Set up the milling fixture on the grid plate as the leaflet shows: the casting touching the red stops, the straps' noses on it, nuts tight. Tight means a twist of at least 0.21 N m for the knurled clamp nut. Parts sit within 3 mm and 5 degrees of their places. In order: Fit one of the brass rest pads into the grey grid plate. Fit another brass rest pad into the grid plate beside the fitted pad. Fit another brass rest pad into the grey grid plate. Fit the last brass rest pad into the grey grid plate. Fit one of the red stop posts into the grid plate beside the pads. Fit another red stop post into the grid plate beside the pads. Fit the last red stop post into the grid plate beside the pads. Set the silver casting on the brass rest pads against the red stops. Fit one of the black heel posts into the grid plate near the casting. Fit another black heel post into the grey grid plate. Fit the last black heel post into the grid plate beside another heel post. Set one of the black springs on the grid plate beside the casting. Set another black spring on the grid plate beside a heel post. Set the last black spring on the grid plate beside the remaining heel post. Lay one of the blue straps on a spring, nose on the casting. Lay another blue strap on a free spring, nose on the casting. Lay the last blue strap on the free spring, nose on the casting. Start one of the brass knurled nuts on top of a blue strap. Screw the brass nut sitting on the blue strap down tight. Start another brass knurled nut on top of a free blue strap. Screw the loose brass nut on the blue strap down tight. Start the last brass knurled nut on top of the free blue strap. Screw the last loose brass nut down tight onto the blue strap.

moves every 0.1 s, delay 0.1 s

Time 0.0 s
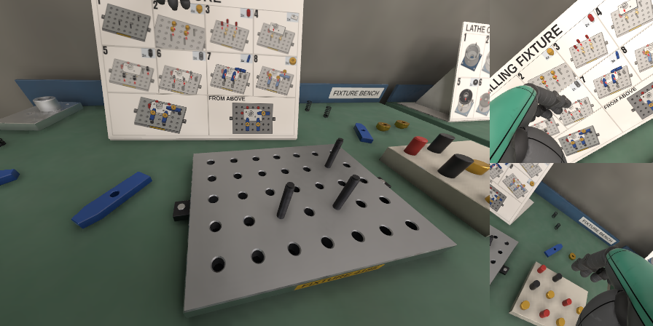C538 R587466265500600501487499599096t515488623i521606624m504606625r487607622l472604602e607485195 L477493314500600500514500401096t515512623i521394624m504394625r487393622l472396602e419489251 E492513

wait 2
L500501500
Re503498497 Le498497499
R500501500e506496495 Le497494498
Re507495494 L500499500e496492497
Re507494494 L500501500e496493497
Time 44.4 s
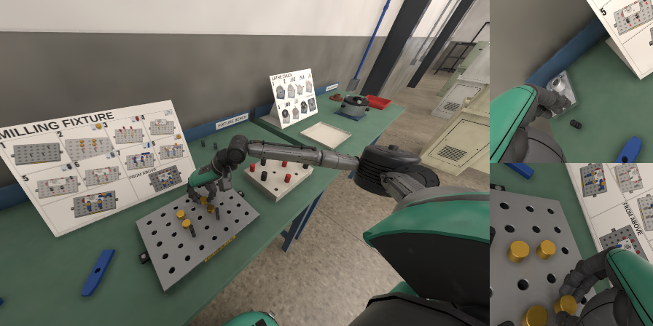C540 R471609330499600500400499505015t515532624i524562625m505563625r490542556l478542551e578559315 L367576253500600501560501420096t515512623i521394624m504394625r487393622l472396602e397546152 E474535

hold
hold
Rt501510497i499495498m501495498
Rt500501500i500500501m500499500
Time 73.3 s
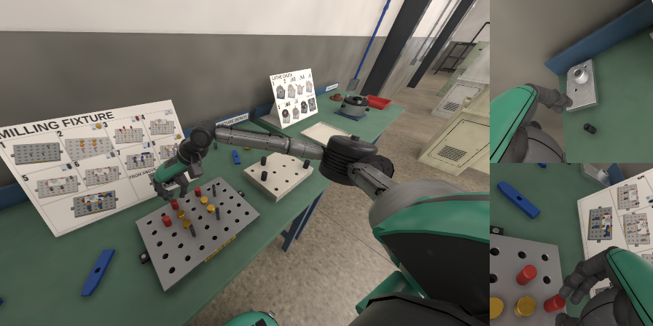C540 R456597325499600500401499488018t515530624i524562625m505563625r490543556l478542551e566555320 L354582263501600501586500450096t515512623i524395624m506394625r490460566l479461560e386538168 E474535

R547489511500518500500m501509500r500498506l501498506 L472509522500476501500
R547491511500519499500m501505500l500499503 L472510522500475500500
R546491511499519499500 L472510521500475500500
R547491510499519499500r500500502l500500502 L472510521500476501500e493490545
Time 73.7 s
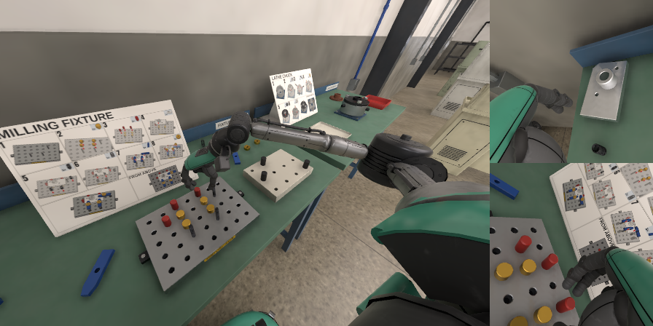C540 R476592330498600500401498517039t515520624i524574625m506574625r490541562l478540556e585551313 L341586272501600500599499484096t515512623i524395624m506394625r490460566l479461560e379534186 E474535

R547490511500519499500r500500502 L473510521500476501500e496490549
R547491511500519499500r500500502 L472509522500476501500e500493551
R547491511499519499500r500500502l500500502 L472510522500476500500e504497554
R547490512499519499500 L472510522500476500500
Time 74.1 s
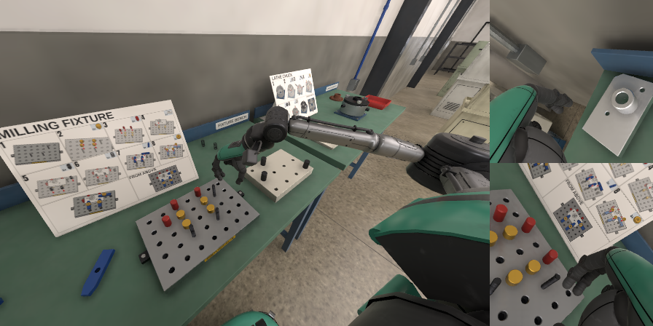C540 R496588335499600501410499544040t515519624i524574625m506574625r490541564l478540558e602543301 L328591281500600500598499520096t515512623i524395624m506394625r490460566l479461560e379531208 E474535

R543491513499517499500l501500501 L475510520500478501500
R538493513500515500500r500499501l501500501 L479511517500482501500
R534493514500514500500 L482512515500484501500
R537492515500515499500 L488516511500488501500
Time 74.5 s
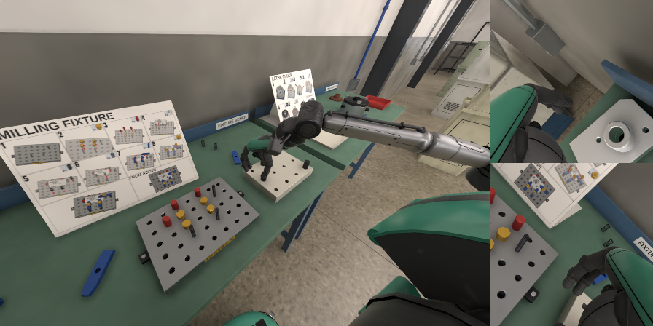C540 R514584341499600500424499565040t515519624i524574625m506574625r490540566l479539559e612537290 L318596289500600500588500548096t515512623i524395624m506394625r490460566l479461560e386536233 E474535

R544491515500517499500 L493522506500494500500
R548491513500519499500e516489469 L496517502500497501500
R548490510500519499500 L499507500501499501500
R547490507500519500500
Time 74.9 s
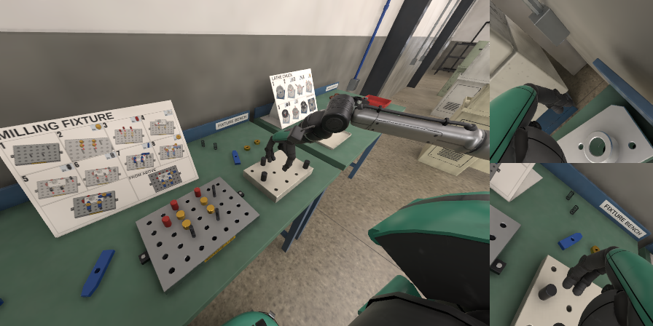C540 R533581348499600500444499583040t515519624i524574625m506574625r490540566l479539560e618532277 L315604292500600500583500556096t515512623i524395624m506394625r490460566l479461560e391542241 E474535

R546491504500519500500
R539492503500516499500
R529494502500512499500
R517496501500507499500 L500500501
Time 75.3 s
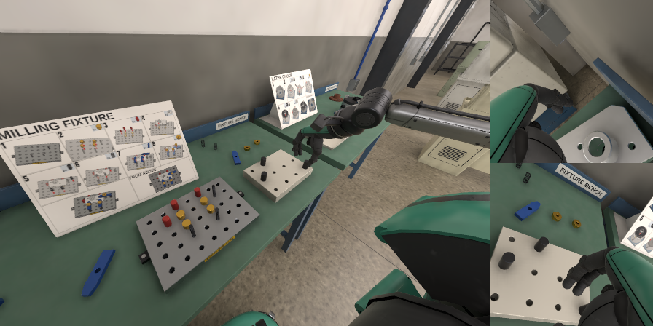C540 R550577350499600501465499594040t515519624i524574625m506574625r490540566l479539560e621528268 L315604292500600500583500556096t515512623i524395624m506394625r490460566l479461560e391541241 E474535

hold
hold
R500500500
Lt500499500i500503501m500501500
L500501499t500495501i500505501m500505500
